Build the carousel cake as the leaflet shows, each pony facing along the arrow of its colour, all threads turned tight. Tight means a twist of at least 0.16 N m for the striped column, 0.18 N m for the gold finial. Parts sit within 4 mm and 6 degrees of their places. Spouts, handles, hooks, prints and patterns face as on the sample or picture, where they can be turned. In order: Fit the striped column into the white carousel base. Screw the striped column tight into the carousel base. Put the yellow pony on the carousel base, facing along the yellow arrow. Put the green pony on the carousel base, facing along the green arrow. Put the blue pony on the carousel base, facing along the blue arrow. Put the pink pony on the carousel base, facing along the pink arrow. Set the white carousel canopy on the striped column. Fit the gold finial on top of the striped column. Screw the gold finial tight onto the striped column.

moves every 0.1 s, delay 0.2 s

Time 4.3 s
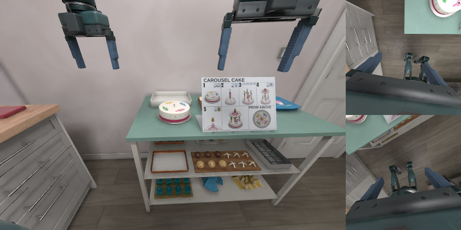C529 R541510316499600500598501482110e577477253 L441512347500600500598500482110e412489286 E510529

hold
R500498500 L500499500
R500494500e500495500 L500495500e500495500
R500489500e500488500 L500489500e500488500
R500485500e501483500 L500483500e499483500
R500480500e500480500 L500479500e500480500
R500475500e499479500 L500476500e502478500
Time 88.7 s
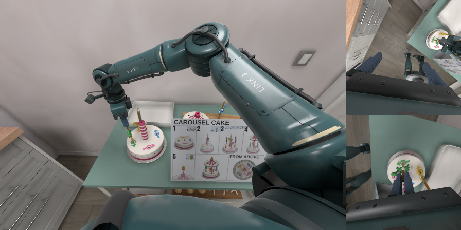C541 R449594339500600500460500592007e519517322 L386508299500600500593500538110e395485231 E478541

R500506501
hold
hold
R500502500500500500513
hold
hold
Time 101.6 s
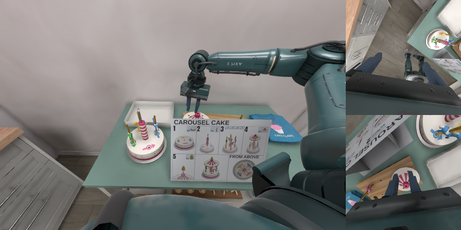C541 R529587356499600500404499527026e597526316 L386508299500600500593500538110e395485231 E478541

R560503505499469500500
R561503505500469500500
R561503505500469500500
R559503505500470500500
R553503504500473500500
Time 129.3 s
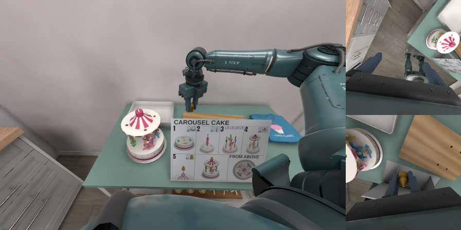C541 R515583354501600500582499557026e580523325 L386508299500600500593500538110e395485231 E478541

R445486493499485501500
R445486492500484500500
R445486492500484500500
R445485493500484501500
R451487494500486501500e453494495
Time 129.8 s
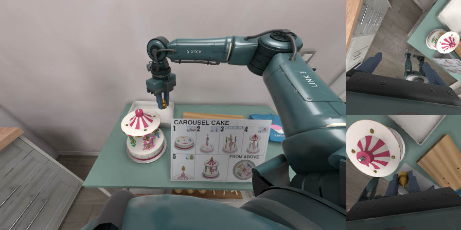C541 R484575350501600499561500579026e553519329 L386508299500600500593500538110e395485231 E478541

R458489494501488501500
R472493496501492500500
R483495498500495500500
R492498500
hold
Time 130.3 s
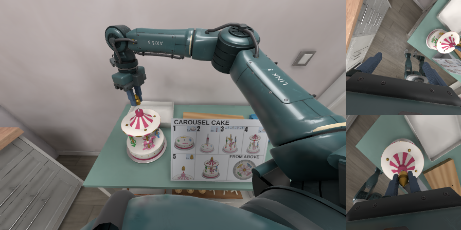C541 R462569347501600499543500590026e533517327 L386508299500600500593500538110e395485231 E478541

hold
hold
R502503499
R505506498
R507509498
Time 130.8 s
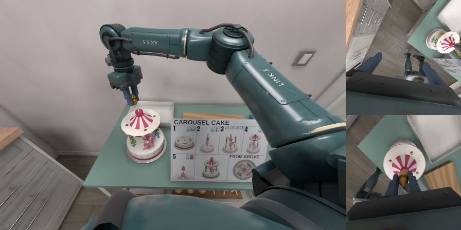C541 R461569347500600499542501591026e533517327 L386508299500600500593500538110e395485231 E478541

R507510497
R506510498
R504509499
R501507500
R500504500
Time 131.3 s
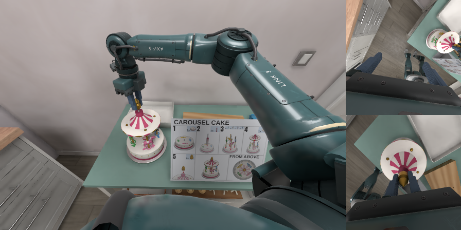C541 R464574346500600499542501591026e537519328 L386508299500600500593500538110e395485231 E478541

R500502500
hold
hold
hold
R500503500
R500506500
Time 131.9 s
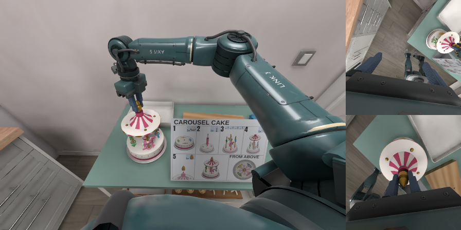C541 R464575346500600499542501591026e537520328 L386508299500600500593500538110e395485231 E478541

hold
hold
R501500500
hold
hold
R501501500
R501502500
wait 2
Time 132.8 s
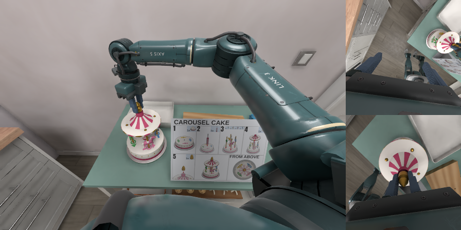C541 R464577346500600499542501591026e537521329 L386508299500600500593500538110e395485231 E478541

R501502500500523500500
R501501500501546500500
R501501500501554499500e499491497
R501501500501555499500
R501501500501556499500
R500501500501555499500
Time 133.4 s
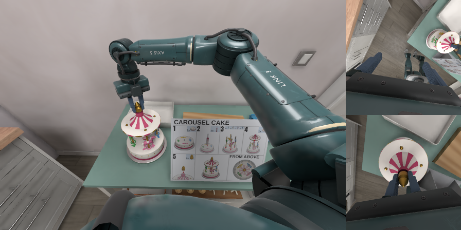C541 R464577346500600499593501538026e537518328 L386508299500600500593500538110e395485231 E478541

R500501500501554499500
R500501500501555499500e497490496
R500501500500555498500
R500501500500555498500
R500501500500555499500
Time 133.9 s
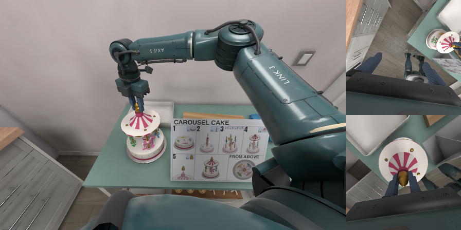C541 R464577346499600499580500440026e536514327 L386508299500600500593500538110e395485231 E478541

R500501500500556499500e496490495
R500501500500555499500
R499501500500555499500
R499501500500555499500
R500501501500555499500e494489494
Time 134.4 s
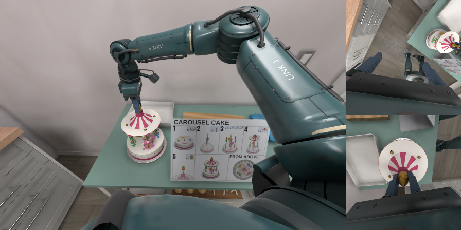C541 R464577345499600499489499401026e535509324 L386508299500600500593500538110e395485232 E478541

R500501501500555499500
R500501501500555498500
R500501501500555499500
R500501501501555499500
R500501502501555498500e494495495
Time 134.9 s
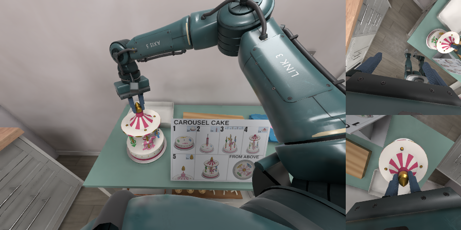C541 R464577345499600499409499459026e533504321 L386508299500600500593500538110e395485231 E478541

R500501502501555498500
R500501502501555498500e498500499
R501501502501555498500
R501501502500555499500e499501500
R501501501500555499500
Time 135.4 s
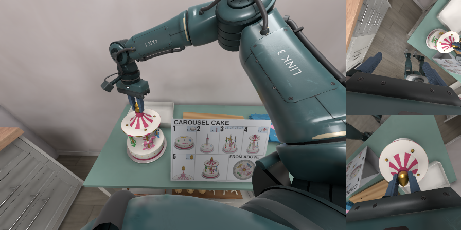C541 R464577345499600499418500558025e532502319 L386508299500600500593500538110e395485231 E478541

R501501501500555498500
R501501501500551498500
R501501501500532499500
R501501501500511499500
hold
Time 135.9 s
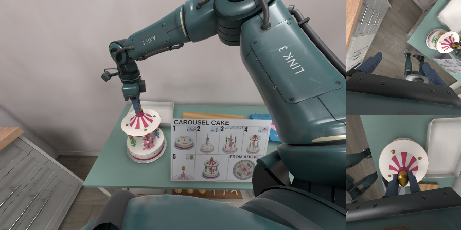C541 R464577345499600500494500600025e530499317 L386508299500600500593500538110e395485232 E478541

hold
R501501501500500499510
hold
hold
hold
R500500499500488500500
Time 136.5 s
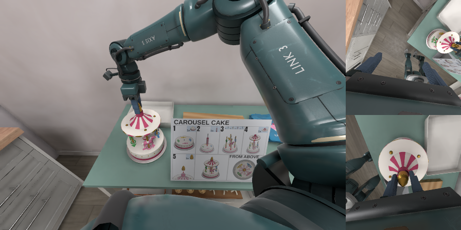C541 R464578346500600500496500600035e529499317 L386508299500600500593500538110e395485231 E478541

R500499499499466500500
R500499500499451500500
R500500500500447501500
R500500500500447501500
R500500500499446500500
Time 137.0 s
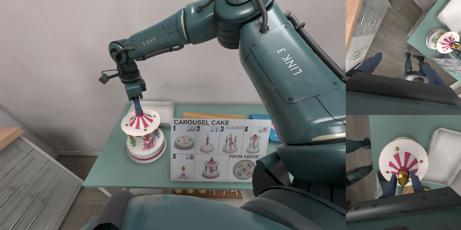C541 R464577345500600499445501584035e532503320 L386508299500600500593500538110e395485231 E478541

R500500500499446500500
R500500500500447500500
R500501500500447500500e503507504
R500500500499446501500
R499500499499446501500
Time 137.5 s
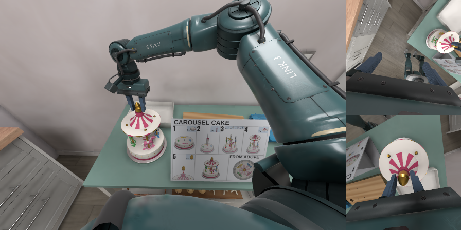C541 R464577345501600500400500498035e534508323 L386508299500600500593500538110e395485231 E478541

R500500500500447500500
R500500500500447500500
R500500500499446500500
R500501500499447501500e502506503
R500500500499447501500
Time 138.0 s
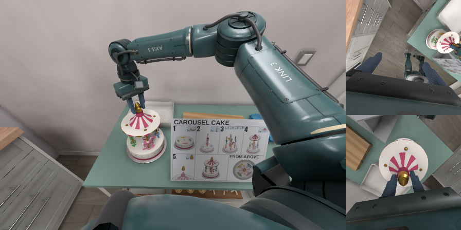C541 R464577345500600499448500414035e536514326 L386508299500600500593500538110e395485231 E478541

R500500499500447500500
R500500500500446500500
R500500500499446500500
R500500500499447501500
R500500500500446501500e501504502
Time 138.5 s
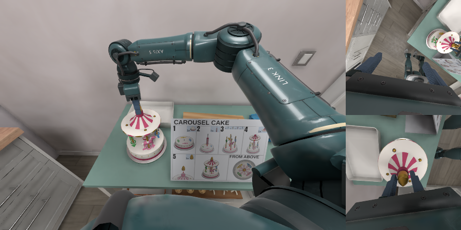C541 R464577345500600499545499411035e537518328 L386508299500600500593500538110e395485231 E478541

R500500499500446500500
R500500500500446500500
R500500500499447500500
R500501500499447500500
R499500500499446500500
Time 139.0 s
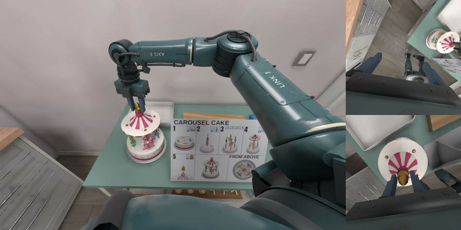C541 R464577345500600500600500490035e537521329 L386508299500600500593500538110e395485231 E478541

R500500500500446500500e499504501
R500500499500447501500
R500500499499459501486
R500500500500480500500
hold
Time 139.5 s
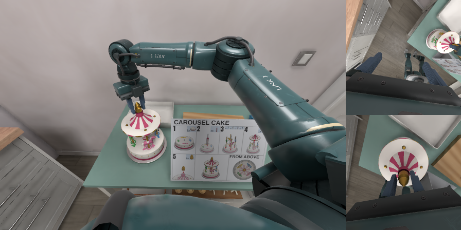C541 R464577345500600499563501578035e538524330 L386508298500600500593500538110e395485231 E478541

hold
R499500499500513500500
R499500499500535499500
R499500499500550499500e499491497
R499500500501555499500
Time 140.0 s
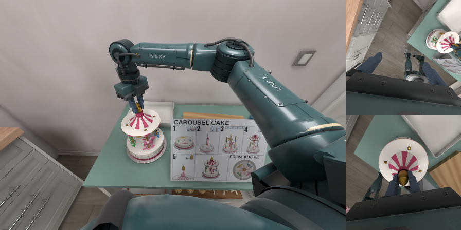C541 R464577345500600499566501575025e537524329 L386508299500600500593500538110e395485231 E478541

R500501500501555499500
R500502500501556499500
R500503500501556499500
R500504500500556499500
R500505500500555499500
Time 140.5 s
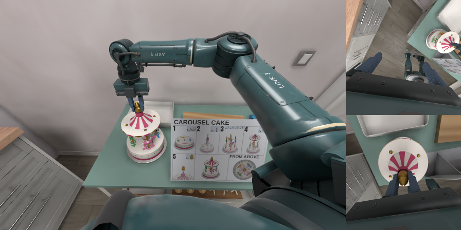C541 R464577345500600499598500482025e537520329 L386508299500600500593500538110e395485231 E478541

R500505500500555499500e498494498
R500505499500556499500e497492497
R501505499500556498500e497492497
R501505499500555498500
R501505499500555499500
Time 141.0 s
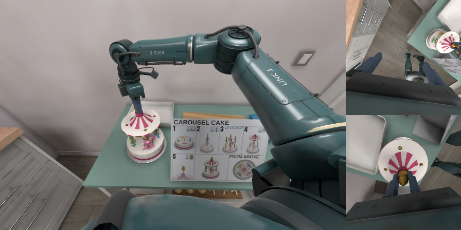C541 R464577345499600500533500406025e537516327 L386508299500600500593500538110e395485231 E478541

R501505499500555499500
R501505499500555499500
R501505499500555499500
R500505499500555499500e495491495
R500505499500556499500e494490494
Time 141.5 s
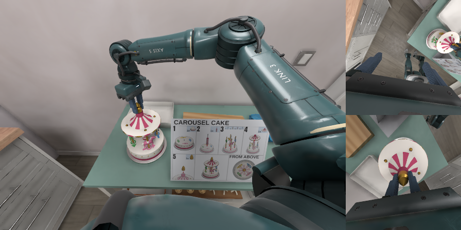C541 R464578345499600500436499424025e536513326 L386508299500600500593500538110e395485231 E478541

R501505499500556499500e495491495
R500505499500555499500e495491495
R500505498500555499500e494491494
R500505498499556499500e493492494
R500505499499556499500
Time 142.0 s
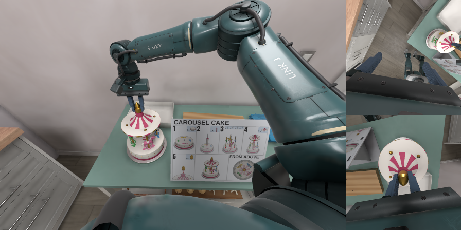C541 R464578346499600500401499517025e534507323 L386508299500600500593500538110e395485231 E478541

R500505499499555499500
R500505499499555499500
R500505499499555499500
R500505499499555499500
R500505499499543499500
